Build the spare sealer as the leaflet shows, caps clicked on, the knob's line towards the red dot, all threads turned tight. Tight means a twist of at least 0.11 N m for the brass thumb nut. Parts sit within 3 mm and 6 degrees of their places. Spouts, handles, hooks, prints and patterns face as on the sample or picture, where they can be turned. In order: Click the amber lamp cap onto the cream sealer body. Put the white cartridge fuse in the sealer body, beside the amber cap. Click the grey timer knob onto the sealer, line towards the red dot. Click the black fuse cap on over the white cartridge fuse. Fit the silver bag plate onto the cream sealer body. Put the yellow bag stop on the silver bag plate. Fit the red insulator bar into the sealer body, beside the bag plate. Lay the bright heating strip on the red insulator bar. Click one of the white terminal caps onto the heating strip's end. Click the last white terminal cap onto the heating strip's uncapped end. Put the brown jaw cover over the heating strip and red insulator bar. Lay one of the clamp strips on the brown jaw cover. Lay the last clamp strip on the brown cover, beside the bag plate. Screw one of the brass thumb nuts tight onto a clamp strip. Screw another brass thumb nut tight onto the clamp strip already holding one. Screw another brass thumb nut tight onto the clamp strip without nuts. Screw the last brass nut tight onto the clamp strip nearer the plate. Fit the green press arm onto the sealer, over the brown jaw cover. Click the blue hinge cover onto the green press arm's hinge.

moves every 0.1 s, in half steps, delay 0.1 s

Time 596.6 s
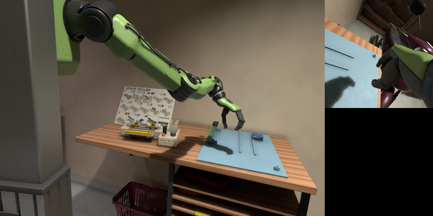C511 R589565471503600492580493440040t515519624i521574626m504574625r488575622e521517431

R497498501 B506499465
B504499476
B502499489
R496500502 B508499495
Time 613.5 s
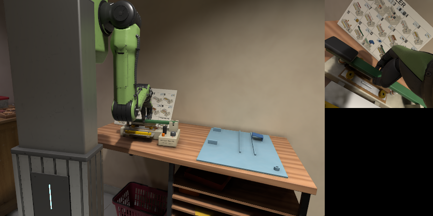C511 R480579541500600503518497598021t514524625i522560626m503561626r487561622e467543444

Rt499513497i499492497
Rt498512498i499492498r500498499
Rm500497499
Rt498512498
Rr500499500
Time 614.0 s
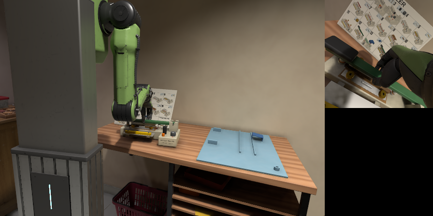C511 R480579541500600503518497598022t514524625i521560626m503561626r487560621e467543444

R500502500t499510498i500493498
Rt499505499i500497499m500499499
Rt500499500i500501500m500501500r500500499
Rt500498500i500502500m500502500r500502500
Rt500497500i500503500m500503500r500503500
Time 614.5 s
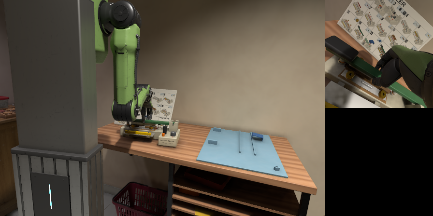C511 R480579541500600503518497598023t514523625i522561626m503562626r487561622e467543444

Rt500496500i500504500m500504500r500504500
Ri500509500m500508500r500508500
Rt500501499i499507499
Rt500504499i499504499m501504499
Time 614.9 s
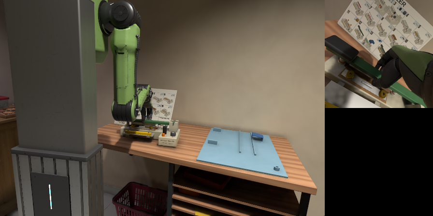C511 R480579541500600503518497598032t514519625i522567626m503567626r487566621e467543444

Rr501501500
Ri500499500
Rm500499500
Rt501501500
hold
Rt501502501
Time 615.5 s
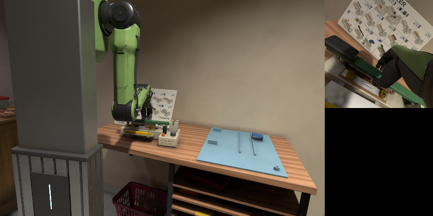C511 R480579541500600503518497598032t515523624i521570626m504570625r488570622e467543444

R500498500
R500490500t500502500
R500476500
R500468500
R500466500
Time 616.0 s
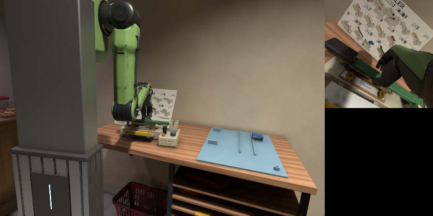C511 R480576541500600504518496598031t515524625i521570626m504569625r488570622e467543444

R500476500
Rt500499500
hold
R500500500
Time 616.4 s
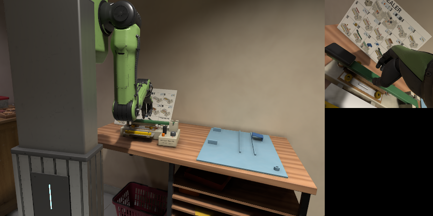C511 R480572541501600503518497598031t515524624i521570626m504569625r488570622e468543445

hold
Rt500498501i500503501m500501501
Rt500489502i501513502m500508502r500492496
Rt500477501i502526501m501521502r501477482
Rt500470498i502527499m502530500r502470461
Rt500475496i502522496m502528498r502480454
Rt500485497r501495468
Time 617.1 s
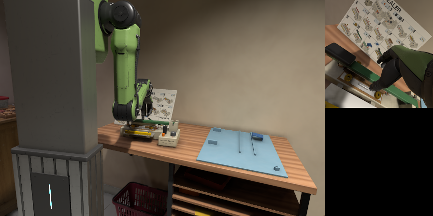C511 R480572541501600503518496598075t515502626i523594627m505590627r489546601e468543445

Rr500502485
Rr500501494
hold
Rt500502501i500501500m500498500
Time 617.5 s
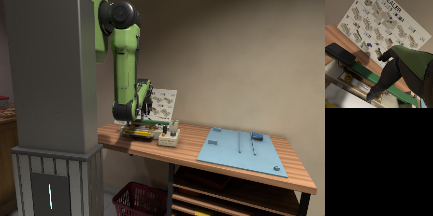C511 R480572541501600503518497598096t515487623i523602626m506606625r490541568e468543445

R516496498497506501500t500510501i500493499m500489500
R537488495496514502500t500512501i500491499m500488500
R564482497494526501500t500514501i500491499m500488500
R585478498492534502500t500504501i500502500m500499500r500500499
